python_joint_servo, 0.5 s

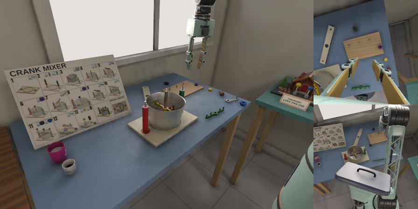R joints 1 38 103 2 40 1, 789 -8 181, -2 2 -100, -6 -100 -2, 57. Torso joints 150. Base. Camera -10 607 488, 78 -37 -51, -41 -91 3
arm.servo_j([0.018, 0.671, 1.801, 0.027, 0.692, 0.024])
arm.gripper.move(0.057)
torso.move(0.150)
base.move(0.000, 0.000, 0.000)

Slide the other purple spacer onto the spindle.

arm.servo_j([0.112, 0.815, 1.673, 0.001, 0.652, 0.089])
